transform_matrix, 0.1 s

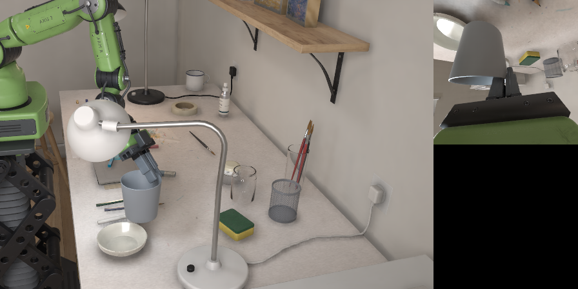R 389 -329 140, 41 -58 -71, 75 65 -9, 9. Camera 162 -1396 764, 31 84 -43, 95 -32 6
matrix: -0.513 0.753 0.412 0.389 0.494 0.652 -0.575 -0.329 -0.702 -0.091 -0.706 0.140; gripper: 0.009

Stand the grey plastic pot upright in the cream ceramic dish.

matrix: -0.456 0.819 0.348 0.355 0.547 0.566 -0.616 -0.370 -0.702 -0.091 -0.707 0.139; gripper: 0.006
